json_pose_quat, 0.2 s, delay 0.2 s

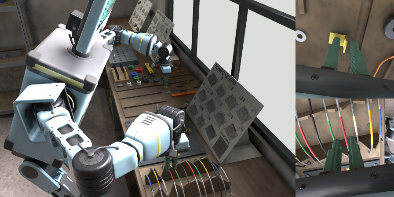R 460 -270 124, 1 0 -100, -95 -31 -1, 13. L 419 530 25, -1 -1 -100, -21 98 0, 18. Base. Camera 464 -1029 868, -8 85 -52, 100 8 -4
{"right": {"position": [0.460, -0.270, 0.124], "rotation": [0.002, -0.808, 0.589, -0.003], "gripper": 0.013}, "left": {"position": [0.419, 0.530, 0.025], "rotation": [0.004, 0.105, -0.995, 0.002], "gripper": 0.018}, "base": [0.000, 0.000, 0.000]}

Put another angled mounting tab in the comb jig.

{"right": {"position": [0.461, -0.269, 0.124], "rotation": [0.002, -0.809, 0.588, -0.004]}, "left": {"rotation": [0.004, 0.109, -0.994, 0.002], "gripper": 0.000}}
